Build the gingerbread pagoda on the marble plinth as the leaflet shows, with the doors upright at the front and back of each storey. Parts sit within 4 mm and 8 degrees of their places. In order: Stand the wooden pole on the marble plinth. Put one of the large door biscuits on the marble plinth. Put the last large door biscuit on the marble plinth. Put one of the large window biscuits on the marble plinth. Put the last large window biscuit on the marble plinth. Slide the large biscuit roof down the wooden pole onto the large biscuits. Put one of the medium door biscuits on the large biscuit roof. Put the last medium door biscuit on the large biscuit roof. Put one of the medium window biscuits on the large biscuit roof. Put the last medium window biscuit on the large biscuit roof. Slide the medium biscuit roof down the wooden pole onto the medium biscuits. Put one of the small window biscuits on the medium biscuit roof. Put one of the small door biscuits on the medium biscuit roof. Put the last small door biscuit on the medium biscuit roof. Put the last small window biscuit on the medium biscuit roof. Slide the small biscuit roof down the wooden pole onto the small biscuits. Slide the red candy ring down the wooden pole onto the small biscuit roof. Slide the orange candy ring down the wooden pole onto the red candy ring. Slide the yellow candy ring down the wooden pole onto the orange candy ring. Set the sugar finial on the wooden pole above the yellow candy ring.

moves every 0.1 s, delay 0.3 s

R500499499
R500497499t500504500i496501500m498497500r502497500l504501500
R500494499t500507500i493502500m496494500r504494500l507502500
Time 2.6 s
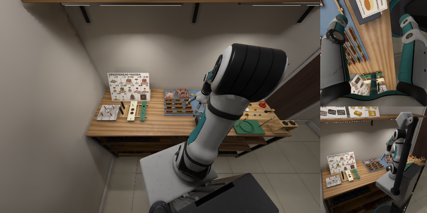C552 R568660370500600500406500465158t500410647i585472647m553573647r447573647l415472647e538536295

R501490500t500510500i491503500m494492500r506492500l509503500
R501487500t500510500i491503500m494492500r506492500l509503500
R503485501t500508500i490503500m494492500r506492500l510503500
R505483502t500506500i490503500m494492500r506492500l510503500
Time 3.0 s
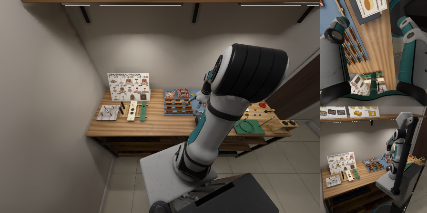C552 R568658370500600500406500465149t500418647i578474647m548567647r452567647l422474647e537536293

R510486506t500505500i490504500m494491500r506491500l510504500
R515493509500500501500t500506500i490504500m494491500r506491500l510504500
R518502511500501501500t500507500i490504500m494491500r506491500l510504500
R518509511t500507500i490503500m493491500r507491500l510503500
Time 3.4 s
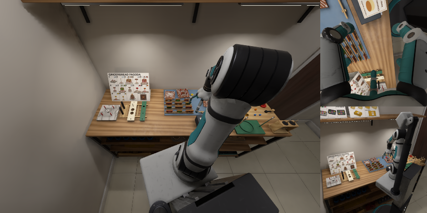C552 R570651372500600500406500465126t500427647i566478647m541556647r459556647l434478647e537535292

R517513510500502500500t500508500i489503500m493491500r507491500l511503500
R516515510500502500500t500508500i489503500m493491500r507491500l511503500
R515516509500502500500t500509500i489504500m493491500r507491500l511504500
R515516509t500508500i489504500m493491500r507491500l511504500
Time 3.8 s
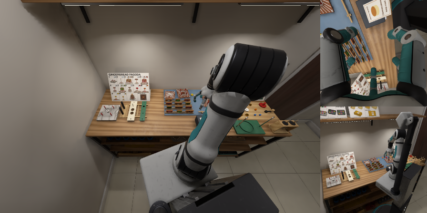C552 R578654377499600500406499467102t500436647i554483647m533546647r467546647l446483647e541538299

R514516508500501500500t500509500i489504500m493490500r507490500l511504500
R514516508t500510500i489503500m493490500r507490500l511503500
R515516509501501500500t500511500i489503500m493490500r507490500l511503500
R515516509t500511499i494502499m497495499r503495499l506502499
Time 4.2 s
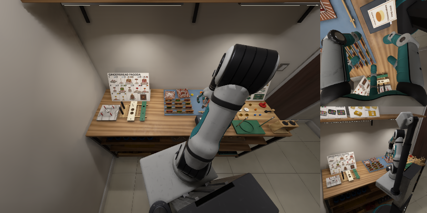C552 R584661381498600499405498469077t500447647i541487647m525535647r475535647l459487647e546541306

R514516508501501500500t500511499i495502499m497496499r503496499l505502499
R514516508t500511500
R514516508500501500500t500502500i495501499m497496499r503496499l505501499
R514516508500501500500t500508497i484505494m491487494r509487494l516505494
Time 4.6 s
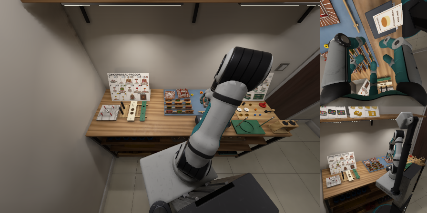C552 R589668384498600500405498470055t500459647i532490647m519527647r481527647l468490647e550545312

R513516508t500502500i500500501m500500501r500500501l500500501
R513516508t500503500i499500500m499499500r501499500l501500500
R514516508t500508498i494502497m496495497r504495497l506502497
R514517508501501500500t500501500i505499501m503504501r497504501l495499501
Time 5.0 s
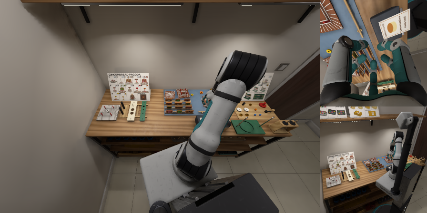C552 R596676389497600499404497471035t500469645i522493644m514518644r486518644l478493644e556551319

R513517508t500498501
R513516508t500496502
R513516508500500500500
R513516507
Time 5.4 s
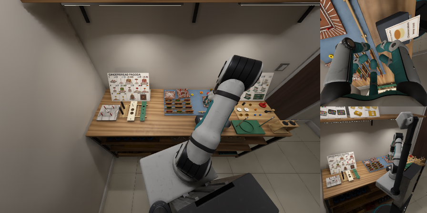C552 R601683392497600500404497472036t500472645i524492644m515520644r485520644l476492644e560556324

R514516507
R514516508
R513516508501500500500
R512515508
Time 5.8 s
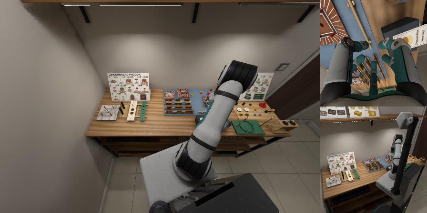C552 R607690396497600499404497472045t500469647i529491646m518525646r482525646l471491646e565563329

R512514507
R511514507500499500500
R510513506
R510512505
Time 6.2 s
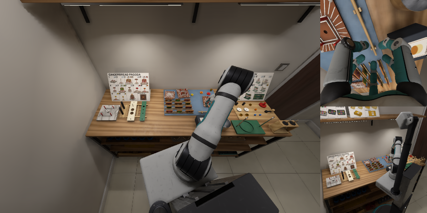C552 R614698400496600500404497472045t500469647i529491646m518525646r482525646l470491646e570573334

R509510505501500500500
R508509505
R506508504501499500500
R505506503
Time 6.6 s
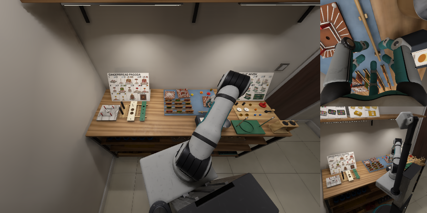C552 R618704403496600500404496471045t500469647i529491646m518525646r482525646l470491646e574580337

R503503501
R501500500500500500500
R500499499
hold
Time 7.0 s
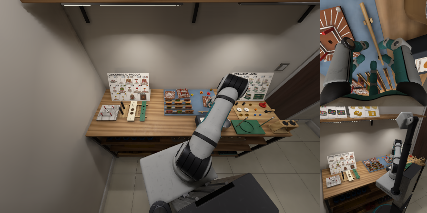C552 R620707405496600500405496470045t500469647i529491646m518525646r482525646l470491646e575584338

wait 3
R499497498
hold
R499498498
hold
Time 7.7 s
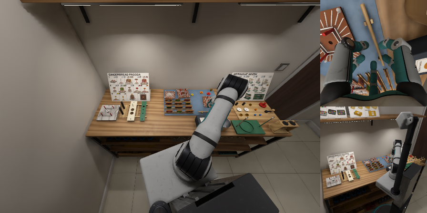C552 R621707405496600500405496470045t500469647i529491646m518525646r482525646l470491646e575584338

hold
R499510499
R499522500
R499530500500499498500
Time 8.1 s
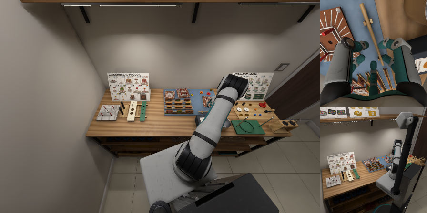C552 R620707405496600500405496470045t500469647i529491646m518525646r482525646l470491646e575584338

R499529499500499496500
R498524499500500496500
R499516499
R500507498
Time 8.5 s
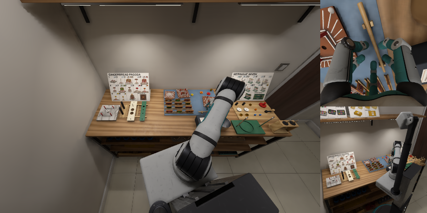C552 R620718405498600500405498469045t500469647i530491646m518525646r482525646l470491646e576591341

R500501498
hold
hold
R500499499
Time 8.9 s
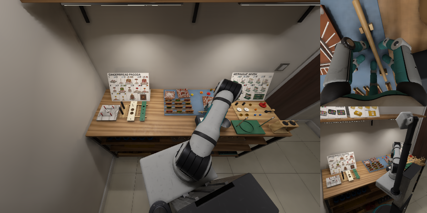C552 R620723405500600500405500469045t500469647i530491646m518525646r482525646l470491646e576593342

R500500499501500500500
hold
R499500499
hold
hold
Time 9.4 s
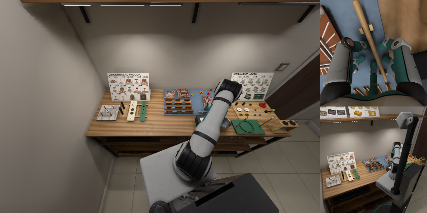C552 R620723405500600500405500469045t500469646i529491646m518525646r482525646l470491646e576593342

R500495499500500502500
R500491500500500504500
R500491500500500503500
hold
hold
